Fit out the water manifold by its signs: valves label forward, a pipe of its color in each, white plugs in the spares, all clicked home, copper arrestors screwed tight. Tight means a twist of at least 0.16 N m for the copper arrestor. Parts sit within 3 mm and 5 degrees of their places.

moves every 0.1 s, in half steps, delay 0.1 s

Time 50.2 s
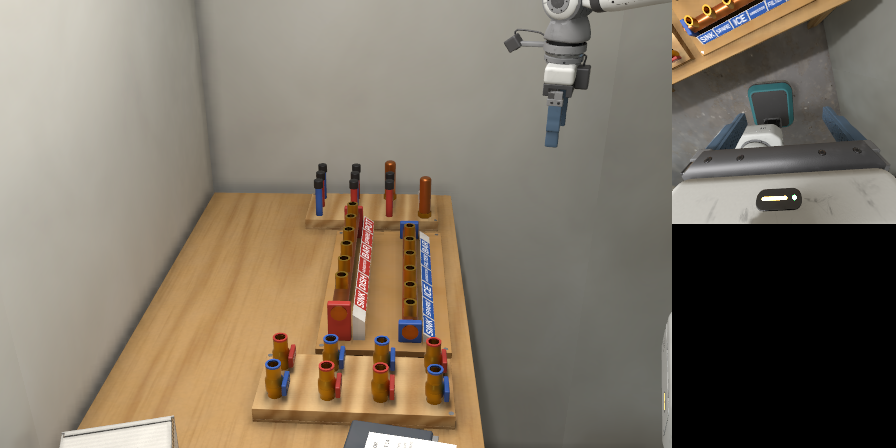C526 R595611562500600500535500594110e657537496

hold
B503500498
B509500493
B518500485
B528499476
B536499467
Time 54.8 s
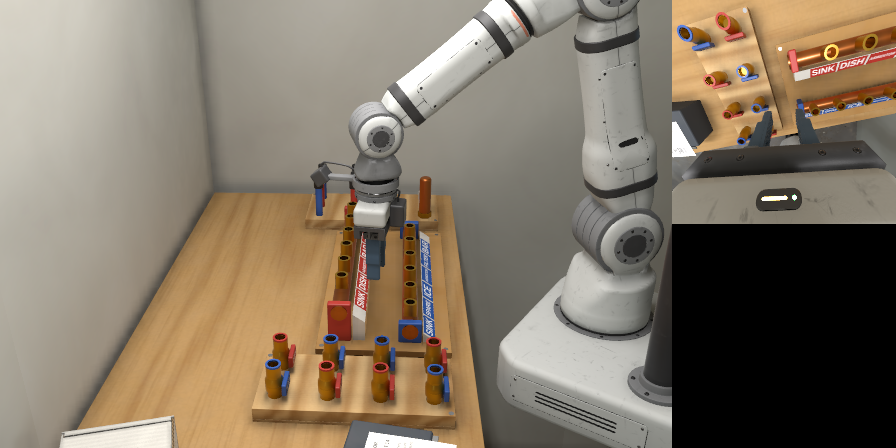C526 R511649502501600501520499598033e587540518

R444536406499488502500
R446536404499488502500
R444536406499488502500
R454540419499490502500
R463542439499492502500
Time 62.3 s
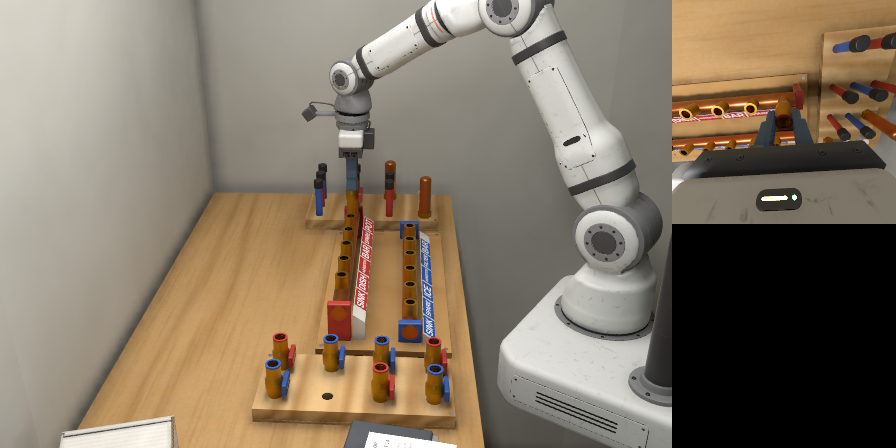C526 R505652607499600500507500600023e570552556

hold
R500512500
R500496500
R500492500500500497500
hold
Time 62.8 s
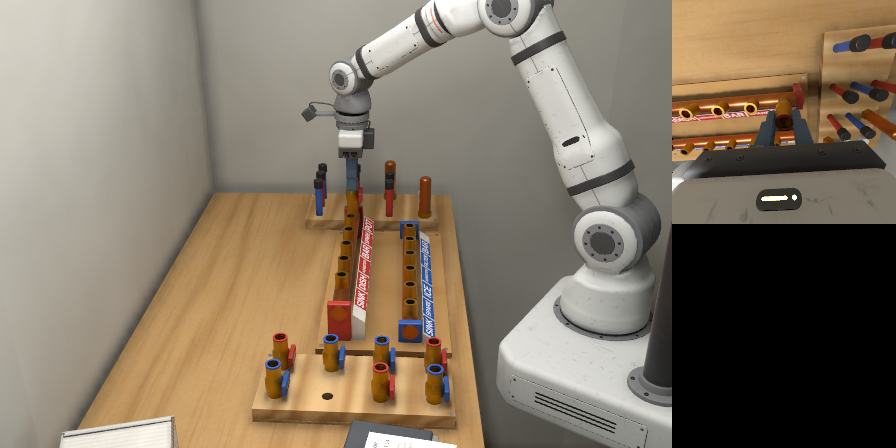C526 R505652607500600500507500600023e571552555

hold
R500494500500500500510
hold
hold
R500488500
R503480500
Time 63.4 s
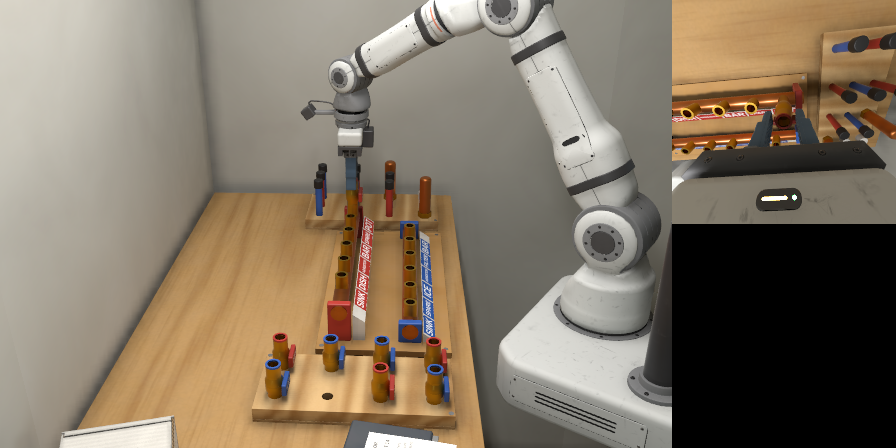C526 R505651607500600500507500600033e571551555

R501464498
R502436491
R502414480
R505420451
R506444423
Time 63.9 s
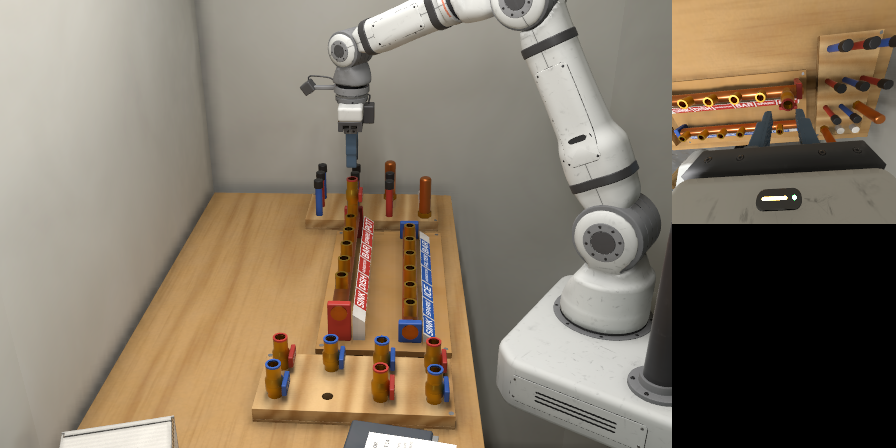C526 R506634602500600500507500600033e577547549

R508474403
R510496394
R510512394
R509520393
R509524393
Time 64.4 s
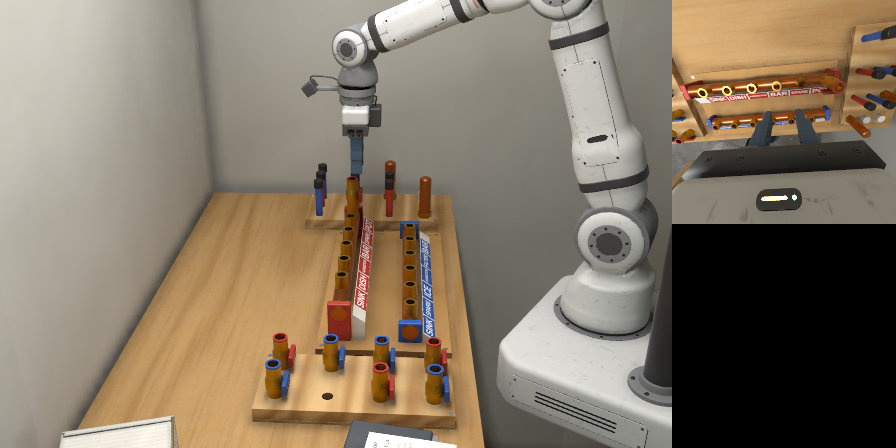C526 R508633575500600500507500600033e586541536

R509524396
R509524396
R509526396
R510526394
R510524394
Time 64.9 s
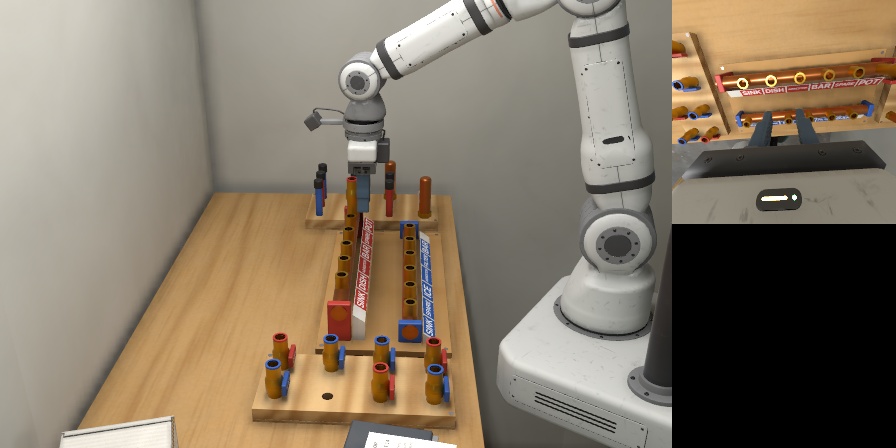C526 R511640546500600500507500600033e591539528

R509524396
R509524396
R507524395
R509524393
R510526394
